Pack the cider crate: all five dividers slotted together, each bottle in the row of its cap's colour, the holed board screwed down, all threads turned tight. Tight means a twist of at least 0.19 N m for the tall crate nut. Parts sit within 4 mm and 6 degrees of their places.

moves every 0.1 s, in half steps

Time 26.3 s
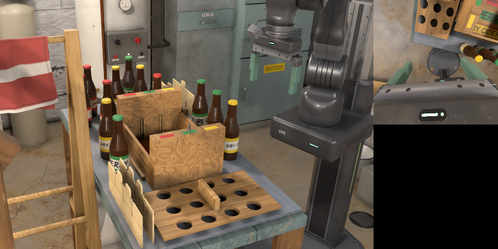C526 R561600524500600500430500571110e614514595

R501498503
R501494503
R502480501e500482500
R500462500e500464500
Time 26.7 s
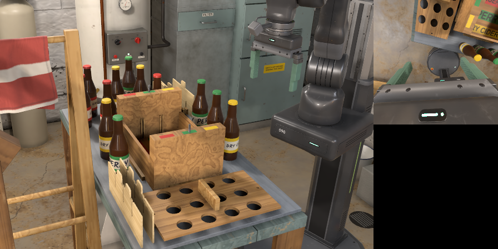C526 R561599524500600500430500571110e614513595

R500452500e500454500
R501454503e500456500
R501462503e500458500
R501476503e499470497
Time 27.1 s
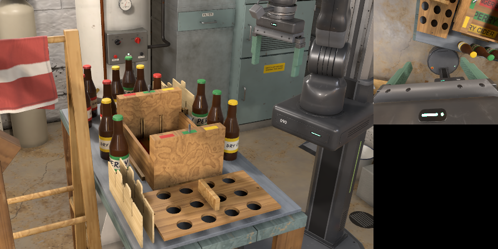C526 R561588524500600500430500571110e614504595

hold
hold
hold
hold
hold
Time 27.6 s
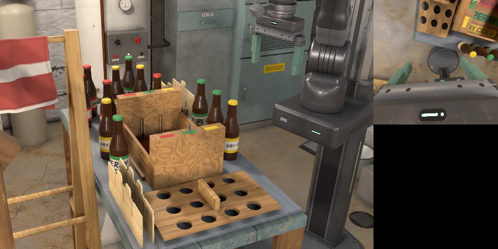C526 R561588524500600500430500571110e614502595

B502501496
B507502483
R500500500 B514504466
B520506451
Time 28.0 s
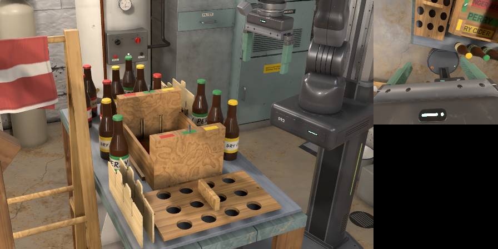C526 R552588526500600500435500576110e611502593

B525507440
B527508434
B527508435
B524507441
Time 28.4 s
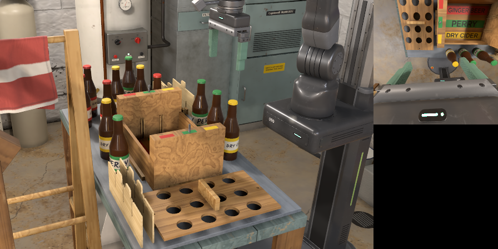C526 R531588532500600500448500586110e599502588

B520505453
B513504469
B505502486
hold
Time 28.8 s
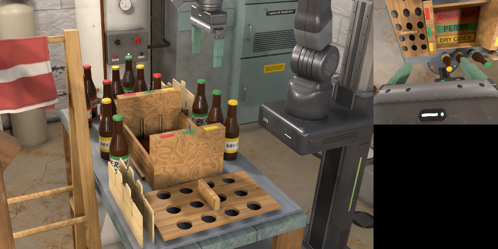C526 R519588537500600500457500590110e592502587

hold
hold
hold
hold
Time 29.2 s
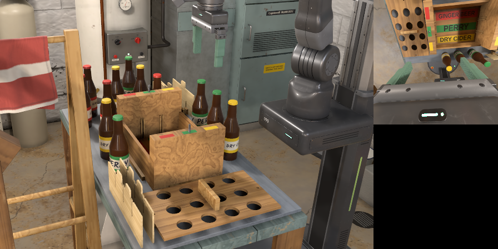C526 R519588537500600500457500590110e592502587

hold
R493506495500492500460
R481514488500482500460
R471524478500472500460
R465528473500466500500
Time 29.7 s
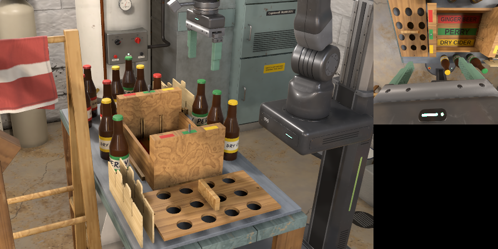C526 R516591535500600500447500585091e588503583

R461530473500464500460
R459532473500464500460
R461532473500462502460
R461530471498462502460
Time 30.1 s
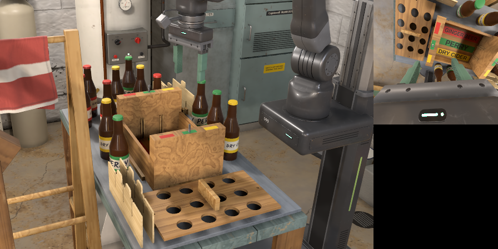C526 R507598528500600501426500567062e580507575

R461528471498464500460
R461530473500464500479
R461530473500462502500
R463530473500462502500
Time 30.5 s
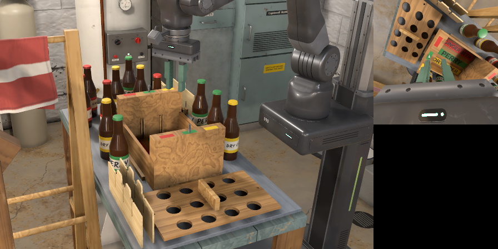C526 R498605522500600500410500544019e571513568

R463530473500464500500
R461530471500464500500
R461530471498462500500
R461530473498462502500
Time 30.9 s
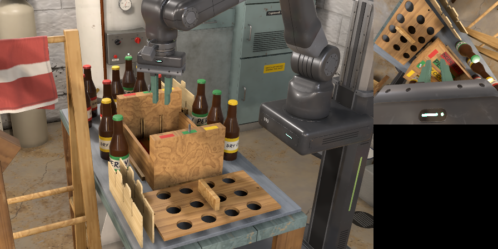C526 R490611515501600500402501517019e563520561

R461530473500464502500
R461530473500464500500
R461530473500462500500
R461532473498462502500
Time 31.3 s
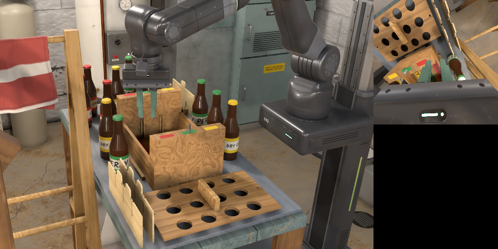C526 R481618509501600501401501490019e555528554

R461536473498464502500
R463546473500466500500
R469568478500470500500
R478584483500478502500
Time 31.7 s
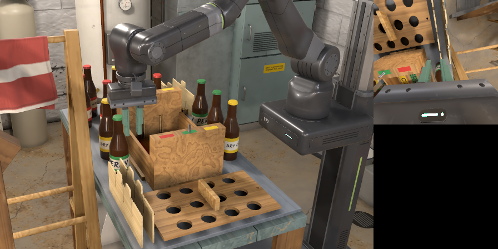C526 R473629503501600500406501465019e547539548

R487574492500486502500
R496552498
R500524502
R502506502
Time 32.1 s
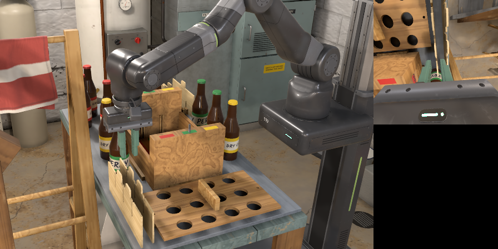C526 R471641502500600501409500459019e544545545

R502498502
hold
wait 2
R502496502
R501496504
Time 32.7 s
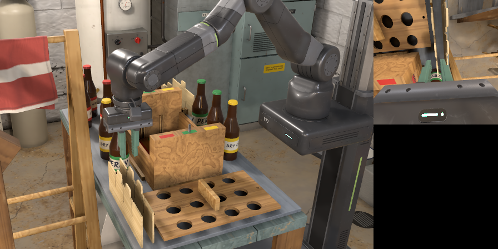C526 R471641502500600500409500459019e544545545

hold
hold
hold
R504520497498500500500
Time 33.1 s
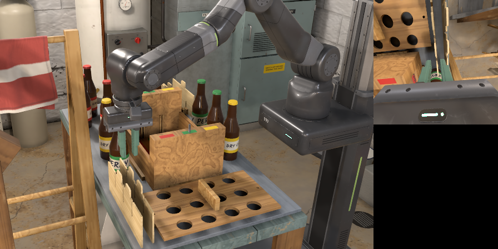C526 R471641502500600500409500459019e544544545

R505544491
R503562492
R500564498
R502554502
